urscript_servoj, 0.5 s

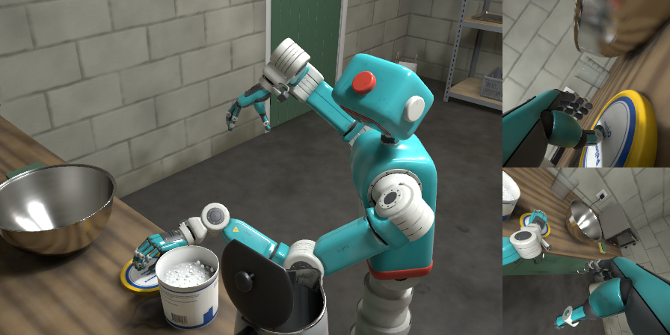R joints 134 19 -73 87 -92 109 -110, 338 -22 1145, 1 0 -100, 100 -4 1, 63, tips 10 -8 81, 14 69 82, 3 70 83, -8 70 80, -19 69 68. L joints 55 1 -20 71 -41 -63 48, 545 153 927, 53 36 -76, -69 -34 -64, 24, tips 10 -16 81, 14 -50 83, 3 -50 83, -8 -50 80, -18 -51 72. Torso joints 293. Camera 330 919 1585, 0 -87 -49, -100 0 -1
servoj([2.3348, 0.3247, -1.2681, 1.5148, -1.6055, 1.8965, -1.9247]) # right
rq_move(0) # right
set_thumb([0.010, -0.008, 0.081]) # right
set_index([0.014, 0.069, 0.082]) # right
set_middle([0.003, 0.070, 0.083]) # right
set_ring([-0.008, 0.070, 0.080]) # right
set_little([-0.019, 0.069, 0.068]) # right
servoj([0.9592, 0.0103, -0.3499, 1.2361, -0.7224, -1.1070, 0.8325]) # left
rq_move(158) # left
set_thumb([0.010, -0.016, 0.081]) # left
set_index([0.014, -0.050, 0.083]) # left
set_middle([0.003, -0.050, 0.083]) # left
set_ring([-0.008, -0.050, 0.080]) # left
set_little([-0.018, -0.051, 0.072]) # left
set_torso([0.293])

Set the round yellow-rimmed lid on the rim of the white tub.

servoj([2.3357, 0.3246, -1.2677, 1.5143, -1.6052, 1.8970, -1.9250]) # right
servoj([0.8816, 0.0969, -0.6476, 1.5491, -0.6546, -1.4492, 0.9303]) # left
rq_move(73) # left
set_thumb([0.013, 0.006, 0.080]) # left
set_middle([0.003, -0.050, 0.082]) # left
